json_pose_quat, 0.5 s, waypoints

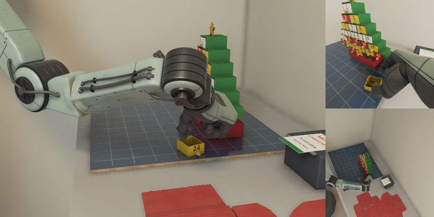R 618 -244 68, -14 56 -82, 97 24 0, 30, tips 19 22 149, 20 90 150, 8 53 89, -13 48 80. Base. Camera 375 -938 363, 22 93 -31, 97 -23 -1
{"arm": {"position": [0.618, -0.244, 0.068], "rotation": [0.238, -0.587, -0.752, -0.185], "gripper": 0.030, "thumb": [0.019, 0.022, 0.149], "index": [0.020, 0.090, 0.150], "middle": [0.008, 0.053, 0.089], "ring": [-0.013, 0.048, 0.080]}, "base": [0.000, 0.000, 0.000]}

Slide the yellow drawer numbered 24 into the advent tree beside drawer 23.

{"arm": {"position": [0.615, -0.245, 0.034], "rotation": [0.241, -0.585, -0.753, -0.181], "index": [0.019, 0.090, 0.150], "middle": [0.007, 0.053, 0.090]}}
